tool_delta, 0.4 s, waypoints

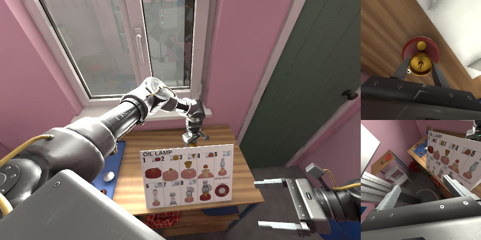R 223 439 135, -83 53 16, 33 24 91, 110. L 65 700 523, 0 100 0, -77 0 -64, 55. Base. Camera 1575, 0 68 73, 100 0 0

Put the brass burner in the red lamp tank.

R500501500500500500500 L499501500500500500515 B500500500
